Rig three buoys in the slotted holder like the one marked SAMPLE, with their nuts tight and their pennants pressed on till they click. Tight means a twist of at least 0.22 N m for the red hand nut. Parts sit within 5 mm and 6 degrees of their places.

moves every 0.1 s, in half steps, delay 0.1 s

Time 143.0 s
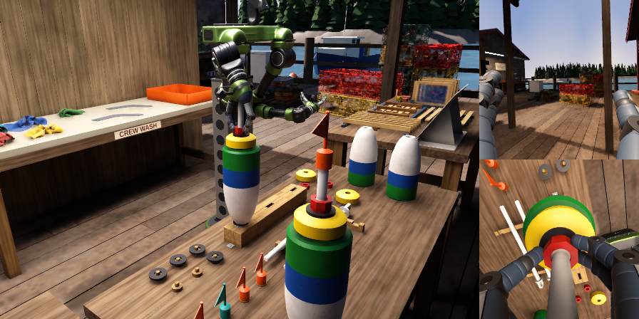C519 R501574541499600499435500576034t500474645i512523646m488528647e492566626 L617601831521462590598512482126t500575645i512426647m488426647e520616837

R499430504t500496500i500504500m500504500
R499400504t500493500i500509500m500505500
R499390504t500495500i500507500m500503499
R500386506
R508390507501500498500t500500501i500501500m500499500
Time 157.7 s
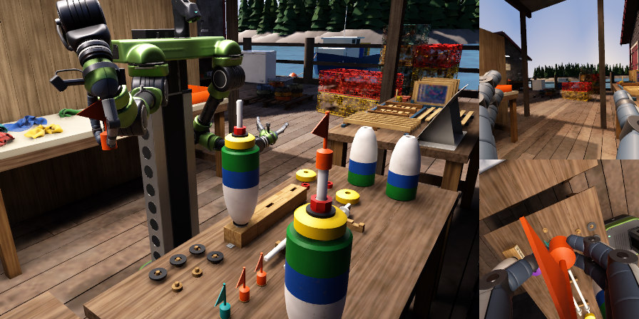C519 R435546426499600502443498582018t500483644i512517646m488518647e423552499 L541609705522462590597512481126t500575645i512426647m488426647e444625713

R500446503e500448500 L500450503e502448501
R499456504t500527487i500475488e499458502 L500460503e502448501
R499474504 L499476504e502464501
hold
hold
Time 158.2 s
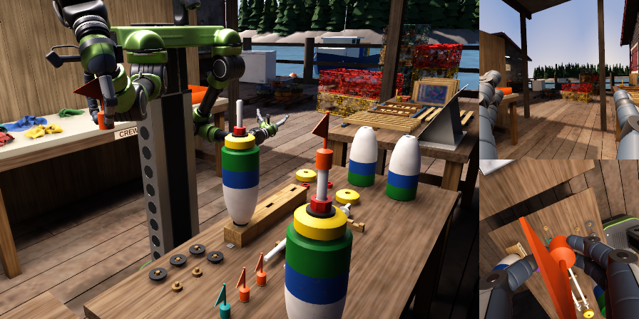C519 R435538426499600502443498582018t500482644i512517646m488517647e423544499 L541601705522462590597512481126t500575645i512426647m488426647e444615713

hold
L500500503
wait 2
B500503500
B499510500
B497518500
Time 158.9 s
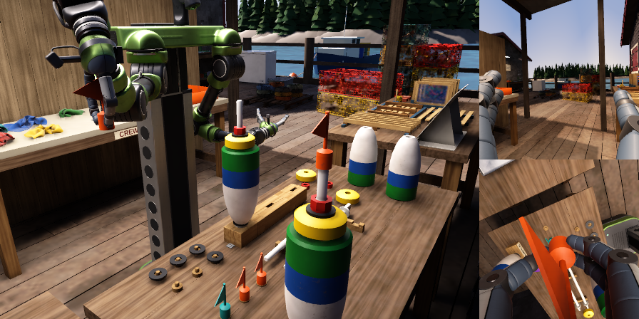C519 R436539427499600502443497582018t500482644i512517646m488517646e424544500 L541601706522461590597512481126t500575645i512426647m488426647e445616714

B496526500
B495533500
B494540500
B493546500
B492552500
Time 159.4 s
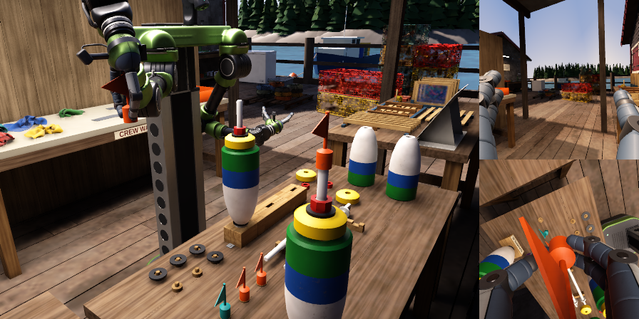C519 R446538444499600502443497582018t500482644i512517646m488517646e434544517 L551601723522462590597512481126t500575645i512426647m488426647e455615731

B491557500
B491562500
B491565500
B490568500
B489569500
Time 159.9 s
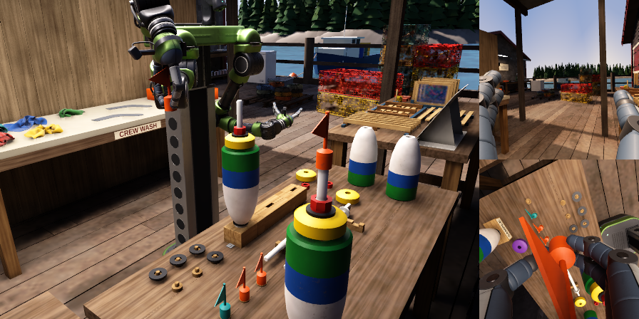C519 R464538474499600502443498582018t500482644i512517646m488517646e451544546 L569601753522462590597512481126t500575645i512426647m488426647e472616761

B490570499
B490570500
B490569500
B490567500
B491564500
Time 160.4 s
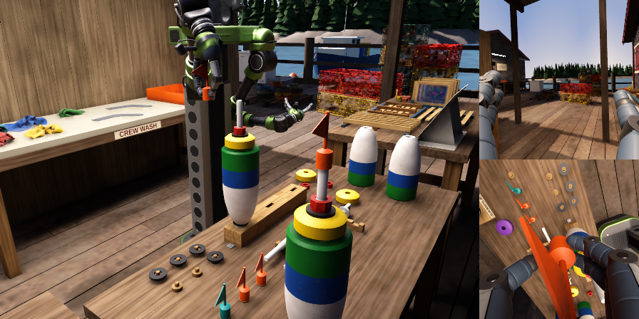C519 R483538507499600502443498582018t500482644i512517646m488517646e470544579 L589601786523462590597512481126t500575645i512426647m488426647e492616794

B491560500
B491555500
B492550500
Rt500526488m500473487 B494545500
B495538500
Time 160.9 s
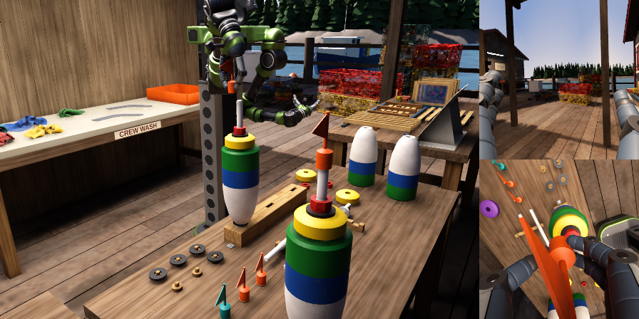C519 R498538532499600502443498582018t500482644i512517646m488517646e485544605 L604601812523462590597512481126t500575645i512426647m488426647e507616819

B495530500
B496523500
B498515500
B499507500
hold
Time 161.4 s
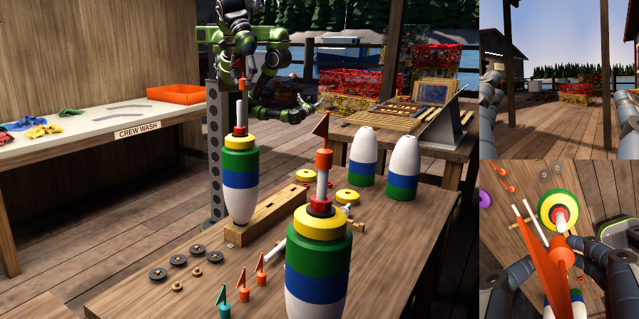C519 R504538542498600502443498582018t500482645i512516646m488517646e491544614 L610602821523462590597512481126t500575645i512426647m488426647e513616829

R497500497501500498500
hold
hold
hold
hold
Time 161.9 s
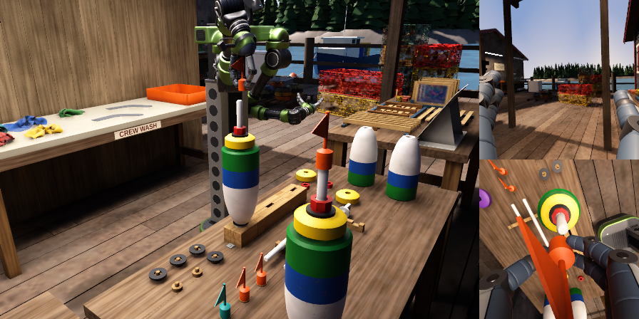C519 R504538542499600502443498582018t500482645i512516646m488517646e491544614 L609601821523462590597512481126t500575645i512426647m488426647e513616829

hold
hold
R494498492495502496500
R488498487491504495500
R484498500497502497500
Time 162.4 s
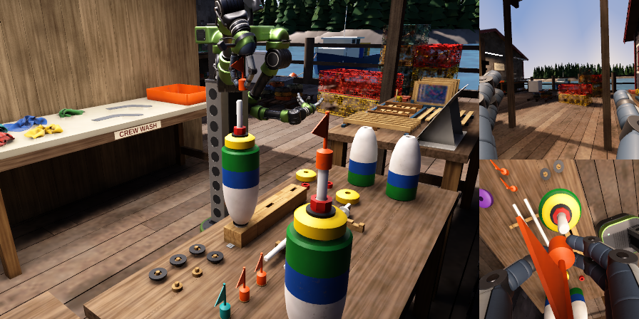C519 R503538540501600500443500583018t500482645i512516646m488517646e490544614 L609601821523462590597512481126t500575645i512426647m488426647e513616829

R486498519503498503500
R492496525
R497498516503498503500
R499496507502500501500
hold
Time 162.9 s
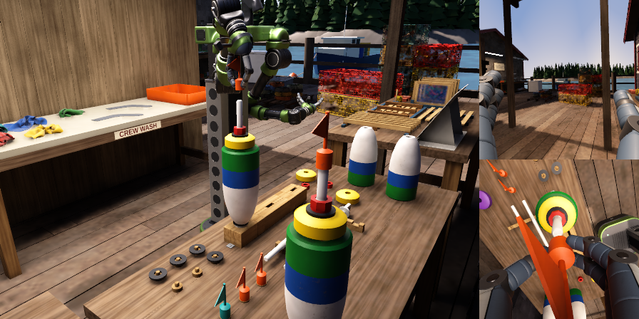C519 R501538542499600502443498582018t500482645i512516646m488517646e489545614 L609601821523462590597512481126t500575645i512426647m488426647e513616829

hold
R498516499503500503500
R498534493503498505500
R498542493
R498534496
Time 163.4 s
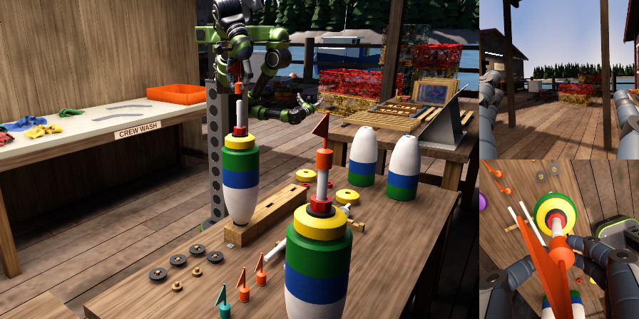C519 R501543541497600504442495582018t500482645i512516646m488517646e490547614 L609601821523462590597512481126t500575645i512426647m488426647e513616829

R499522502
R499518504
R499516504
R499520504i500475487
R500530503
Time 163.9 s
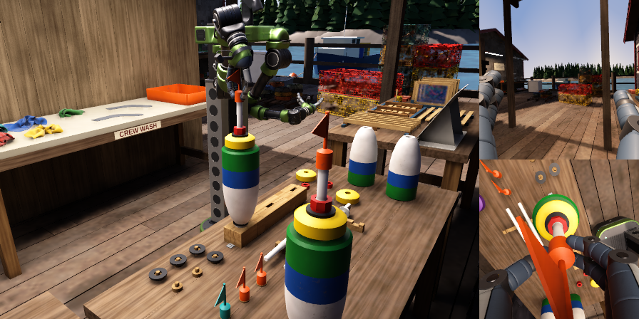C519 R500548541497600504442495582018t500482645i512516646m488517646e490552615 L609601821523462590597512481126t500575645i512426647m488426647e513616829

R500540503
R500540503
R499534504
R500530503
Rt500530484i500478491m500476490
